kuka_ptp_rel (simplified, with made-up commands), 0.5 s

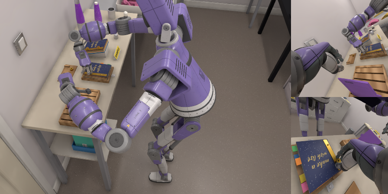R joints 87 25 -69 54 103 -93 -101, 519 -124 911, 0 0 -100, -58 81 0, 12, tips 15 33 124, 24 61 125, 6 60 125, -10 43 56. L joints 63 56 -40 107 95 -44 -28, 519 128 1056, 24 -39 -89, -47 75 -46, 13, tips 15 -33 124, 24 -61 125, 7 -61 125, -10 -40 66. Torso joints 476. Base. Camera 27 939 2012, 8 -64 -77, -99 -15 2

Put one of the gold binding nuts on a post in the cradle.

R: PTP_REL {A1 -8.97, A2 18.25, A3 0.91, A4 34.14, A5 -18.94, A6 35.23, A7 67.27}
R: GRIP(0.0)
L: PTP_REL {A1 -0.18, A2 -0.08, A3 -0.05, A4 -0.25, A5 0.14, A6 0.04, A7 -0.31}
SET_torso({t1 0.8})
